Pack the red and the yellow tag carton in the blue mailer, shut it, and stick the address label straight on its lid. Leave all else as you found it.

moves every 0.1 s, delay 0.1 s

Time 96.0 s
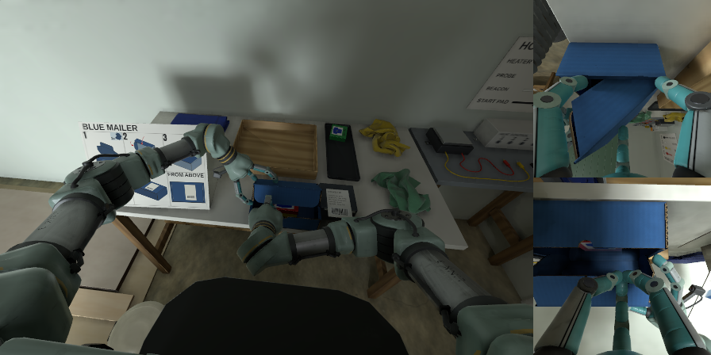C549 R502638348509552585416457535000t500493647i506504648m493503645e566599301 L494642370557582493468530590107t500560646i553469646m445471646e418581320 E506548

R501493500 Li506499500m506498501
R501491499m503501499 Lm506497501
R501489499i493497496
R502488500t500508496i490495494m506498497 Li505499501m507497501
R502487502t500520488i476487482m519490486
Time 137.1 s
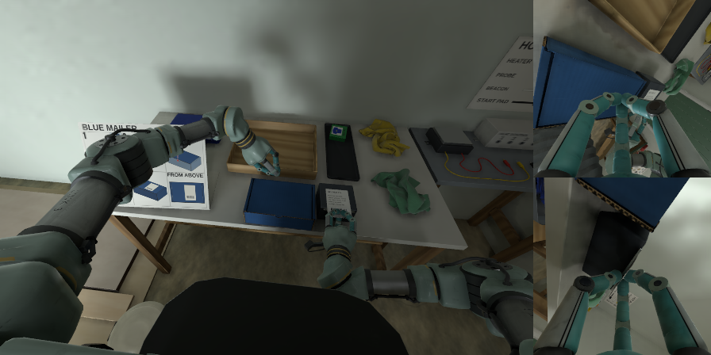C549 R558648345529525592507403524004t500491647i508507648m492506648e604605277 L508632379557582499552465578000t500506647i506496648m493496647e429571326 E506548

R500495495t500505497i493494495m508493495
R499489488t500508495i488491491m512490491e505498498
R498481480t500511494i485490490m515489490
R497475473i486491491
R494466472t500511494
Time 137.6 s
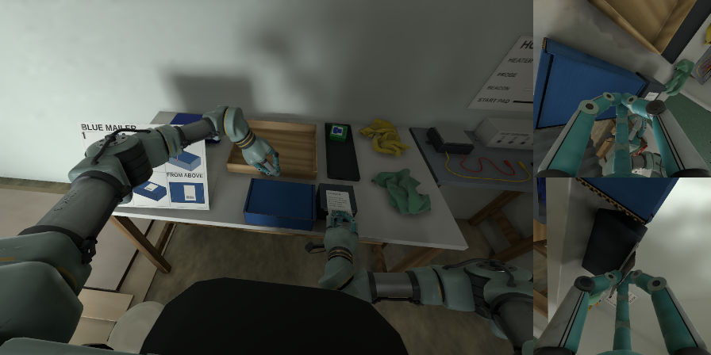C549 R558645341528526592507403525000t500491647i506504646m495504646e605605275 L508632378557582498552466578000t500506647i506496648m493496647e429571325 E506548

R489462476501500500500e502504493
R472467489e484511504 Lm506503497
R456476504502500500500e463518515 Lt500495497i494503496
R441487519502501499500e445522524
R435494526503501499500e436520528
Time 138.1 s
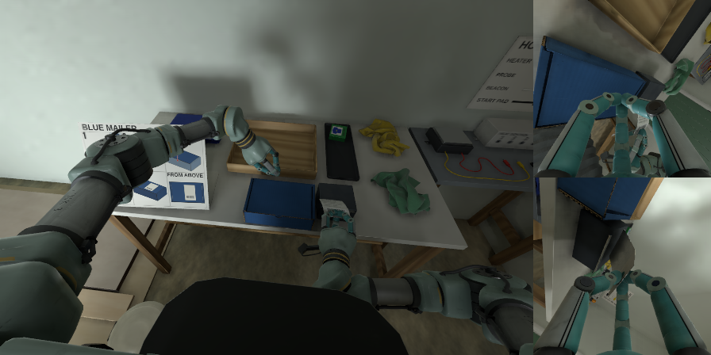C549 R549633337528525593508403524000t500491646i506503646m495503646e603608274 L508632379556583499552466578000t500506647i506496647m493495647e429571326 E506548

R432496530503501499500e431514529 Li494503497
R432498530503501499500e431508529 Lt500496498
R435498529e433502527
R442498526502501500500e439498524 Lm505503497
R460498519e458496516
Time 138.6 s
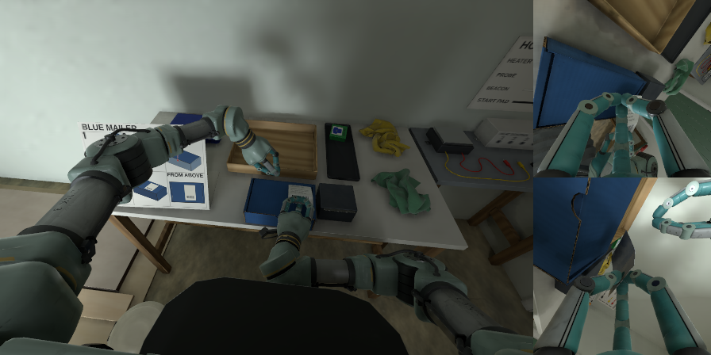C549 R523633349530522593506402521000t500491646i506503646m495503646e577614284 L508632379557582499552466578000t500506647i507495647m493495647e429571326 E506548

R478498510501500500500
hold
hold
hold
hold
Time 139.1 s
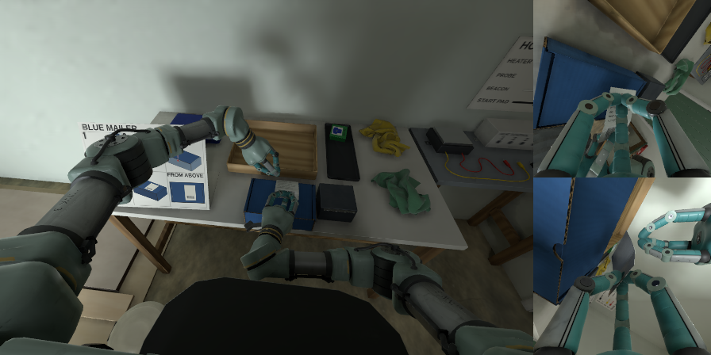C549 R515632353531521593506402520000t500491646i506503646m495503646e566614288 L508632378557582499552466578000t500506647i507495647m493495647e429571326 E506548

hold
hold
R502499499 L500499499
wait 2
R501498499
hold
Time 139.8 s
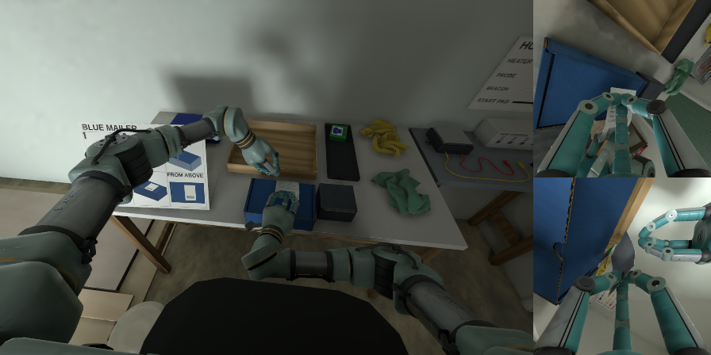C549 R516633353531521593506402520000t500491646i506503646m495503646e567614288 L508632379557582499552466578000t500506647i507495647m493495647e430571326 E506548

hold
R501502499497500501500 L511502497
R501507499495500502500 L522507496500501499500t500497498i495503497
R501512499491501503500 L533515493
R501516500489501504500 L537523492499502499500
R501515500489501504500 L529528492
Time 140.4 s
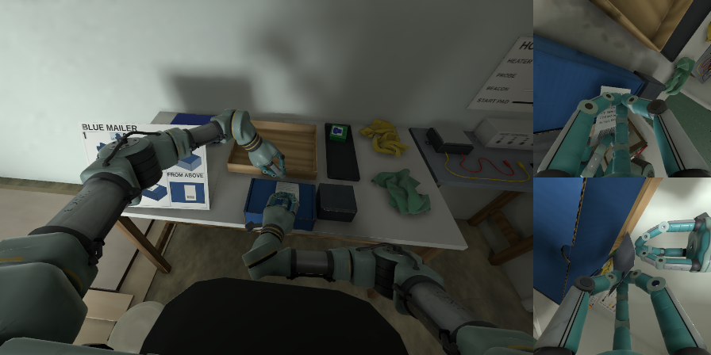C549 R516635353531527591508404525000t500491646i506503646m495503646e567614288 L515635378557582498552465578000t500507647i507496647m493496647e434572326 E506548

R501513500490501503500 L517531493
R501508499 L506530495
L501527496i495502497
R500500499499500501500 L500518497
Rt500509496i490494494m510494494 Lm505502497
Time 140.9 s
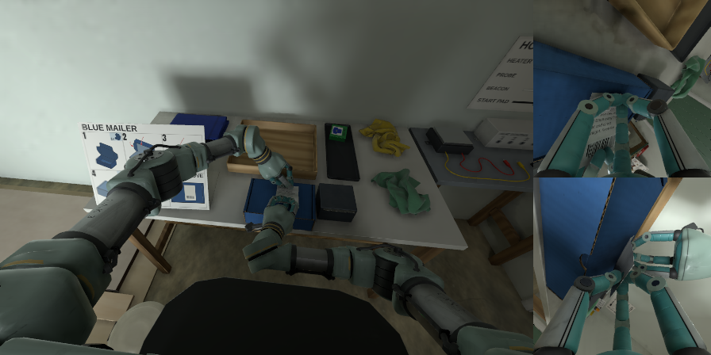C549 R516640353531537588512407535000t500491647i506503646m495503646e566615287 L521646376558581496553466577000t500507647i505496646m493496647e443579325 E506548

R500498499497500501500t500503499i496498498m504498498e501496505 L500508497
R500498500495500501500t500499500i500501500m499500500e501495506 Li498500500m506502497
R501498501492500501500t500498500i502501500m498501500 Lt500496497
R501499502490500501500t500497499i503502499m497502499 Li499499500m506502497
R501499503489500502500t500496499i503502499m496502499 Lm506501497
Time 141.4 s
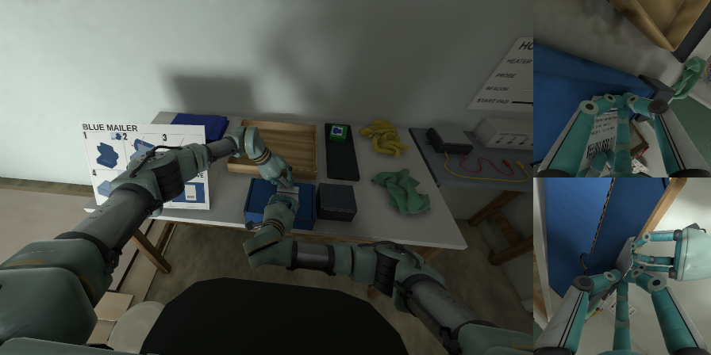C549 R516640354530542585513409540002t500489647i508504647m493504647e567613289 L520647377558582497553465577000t500508647i503497645m491497647e444580325 E506548

R501499504488500502500t500488499i509506500m490506500 Lt500496498
R501499504488500502500t500487500 Lm505501497
R501500504489500502500t500489500m492504501 Lt500497498i500498500
R501499503492500501500t500493500
Rt500497500
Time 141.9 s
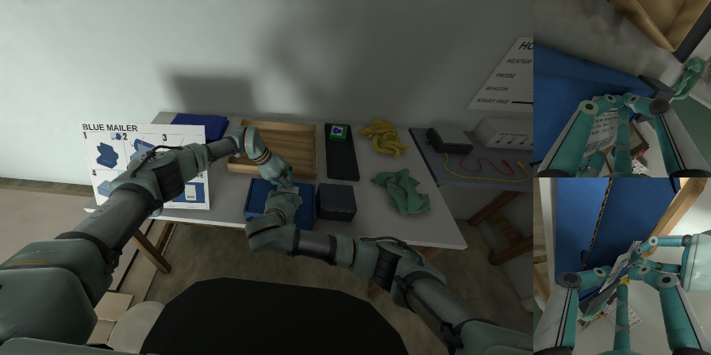C549 R516641355529556578515417554026t500475646i517510646m483510647e567612291 L520647377558582497553465577000t500509646i502497644m490497647e444580325 E506548

Rt500499500 L500506497500500500500
Rt500501500 Lm505501498
Rt500502500 Li501497501
Rt500503500 Lt500498499
Rt500503501
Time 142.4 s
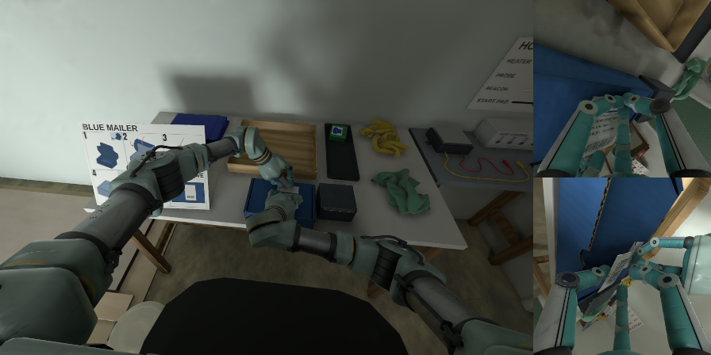C549 R516641355529558576515419556028t500475646i517510646m482510647e567612291 L520647377557582497553465577000t500509646i502497644m490497647e444580325 E506548

Rt500503501 Lm504501498
Rt500503500 L500503497
L501500496
Rt500502500 L500500494498500500500i502497501
L500500492495500500500
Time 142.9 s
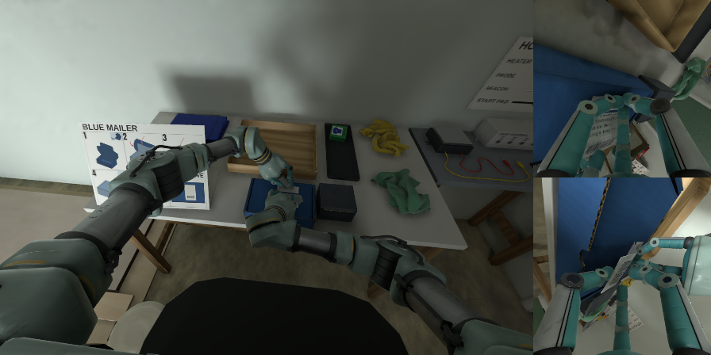C549 R516641355529558576515419556025t500479647i517510646m482510647e567612291 L521647377557582497553465577000t500509646i503497644m490497647e444580325 E506548

R501499498 L499501489493500501500t500498498
R500499497 L498501487492500501500
L498501487492500501500
R500499497t500499500 L498501487492500501500t500498499
L498501487492500501500
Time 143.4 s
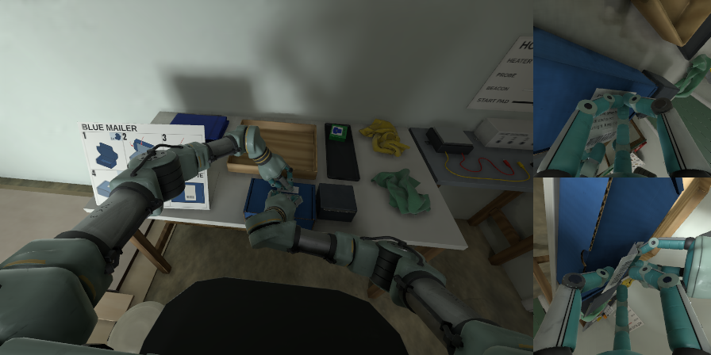C549 R516641355529558576515419556024t500480647i517510646m482510647e566612290 L520647373556582490554473580000t500509645i504497644m491497647e445579325 E506548

R500499497 L498501488492500501500
L498501488492500501500
R500498497 L499501488492500501500
L499502490
R500499497 L499503493
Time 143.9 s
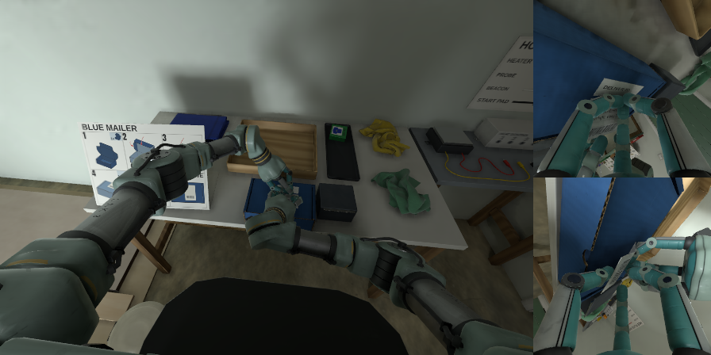C549 R516641354529558576515419556025t500479647i517510646m482510647e566612290 L519647369555581482554482582000t500509645i503497644m491497647e446579325 E506548

R500499497 L499505496500500500500
R500499496t500499499 L500506497
R500499496e501497503 L500506497501500500500
R500499496t500500499 Lt500494498i497500499m509504496
R500499495 Lt500489496i492505496m514507492
